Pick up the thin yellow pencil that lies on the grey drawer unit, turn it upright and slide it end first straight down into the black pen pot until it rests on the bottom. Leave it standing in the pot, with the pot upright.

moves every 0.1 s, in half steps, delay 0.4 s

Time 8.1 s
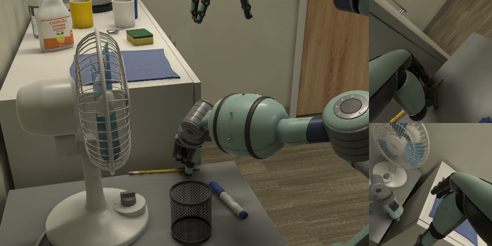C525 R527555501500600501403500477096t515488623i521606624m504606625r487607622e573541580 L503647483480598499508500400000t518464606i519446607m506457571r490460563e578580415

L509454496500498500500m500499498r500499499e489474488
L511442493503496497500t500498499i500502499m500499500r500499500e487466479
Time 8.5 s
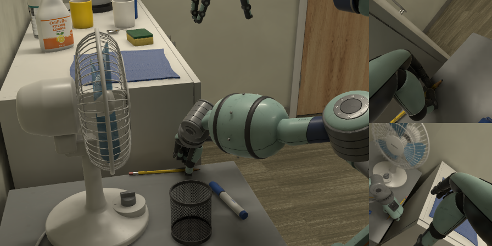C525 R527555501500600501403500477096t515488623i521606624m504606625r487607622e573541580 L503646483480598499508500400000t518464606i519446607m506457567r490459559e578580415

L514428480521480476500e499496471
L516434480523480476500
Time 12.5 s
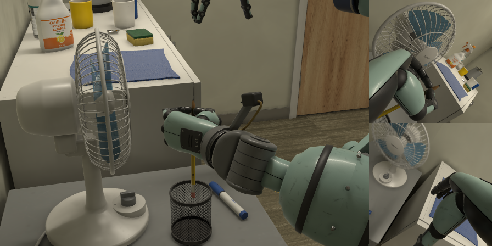C525 R527555501500600501403500477096t515488623i521606624m504606625r487607622e573542579 L508581428512515598599500488000t518463606i519446608m507456567r490459560e604585349

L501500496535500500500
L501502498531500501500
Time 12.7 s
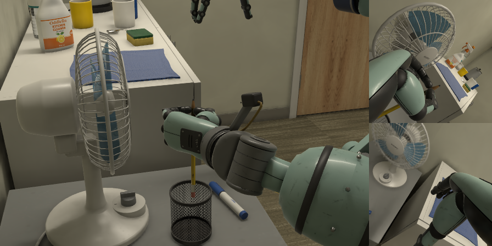C525 R527555501500600501403500477096t515488623i521606624m504606625r487607622e573542579 L508580428512512599599501488000t518463606i519446608m507456567r490459560e604586349

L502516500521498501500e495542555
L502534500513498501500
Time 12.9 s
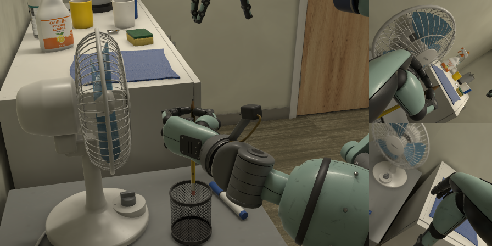C525 R527555501500600501403500477096t515488623i521606624m504606625r487607622e573542579 L508580427512502599599501488000t518464606i519447608m507456568r490459560e605591352

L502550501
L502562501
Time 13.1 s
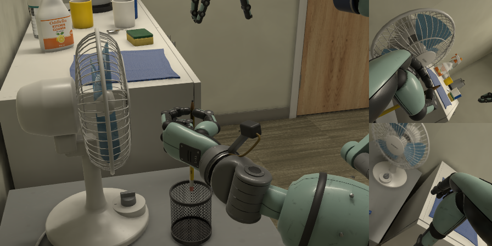C525 R527555501500600501403500477096t515488623i521606624m504606625r487607622e573542579 L507580427512489599599503488000t518464606i519447607m507456568r490459560e606597356

L502566500
L504562501
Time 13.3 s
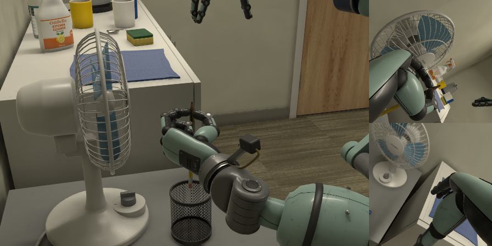C525 R527555501500600501403500477096t515488623i521606624m504606625r487607622e573541579 L507581426512481597599504489000t518464606i519447607m507456568r490459561e606602361

L504554501
L504542501
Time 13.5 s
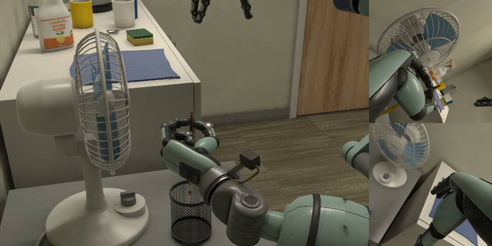C525 R527555501500600501403500477096t515488623i521606624m504606625r487607622e573541580 L507587426512479597599504489000t518464606i519447607m507456568r490459561e607605364

L502532501
L502524501
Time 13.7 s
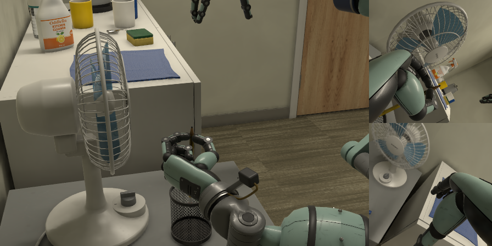C525 R527555501500600501403500477096t515488623i521606624m504606625r487607622e573541580 L507594426512479597599504489000t518464606i519447607m507456568r490459561e608607367

L502518500
L504512499
